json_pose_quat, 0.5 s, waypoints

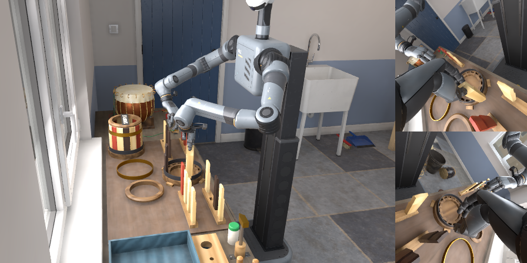R 448 -146 231, 12 7 -99, -43 90 1, 26, tips 16 26 123, 25 68 124, 6 68 125, -13 40 67. L 421 136 241, -1 -2 -100, 35 94 -2, 5, tips 17 -36 123, 24 -58 125, 6 -57 124, -14 -43 56. Base. Camera 794 1618 980, -24 -89 -40, -97 25 3
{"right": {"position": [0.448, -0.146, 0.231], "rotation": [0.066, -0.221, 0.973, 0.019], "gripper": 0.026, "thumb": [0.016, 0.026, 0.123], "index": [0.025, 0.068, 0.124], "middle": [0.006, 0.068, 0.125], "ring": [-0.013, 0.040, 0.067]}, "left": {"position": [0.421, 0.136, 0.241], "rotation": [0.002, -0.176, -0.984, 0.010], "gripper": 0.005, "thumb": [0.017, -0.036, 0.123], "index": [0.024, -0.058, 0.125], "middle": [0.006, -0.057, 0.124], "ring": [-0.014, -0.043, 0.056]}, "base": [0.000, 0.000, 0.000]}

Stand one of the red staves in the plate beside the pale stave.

{"right": {"position": [0.413, -0.230, 0.231], "rotation": [0.044, 0.110, 0.993, -0.007], "thumb": [0.017, 0.025, 0.123], "middle": [0.006, 0.068, 0.124]}, "left": {"position": [0.443, 0.053, 0.239], "rotation": [-0.003, 0.154, -0.988, 0.012], "gripper": 0.000, "thumb": [0.023, -0.070, 0.106], "index": [0.022, -0.039, 0.116], "middle": [0.006, -0.040, 0.115]}}
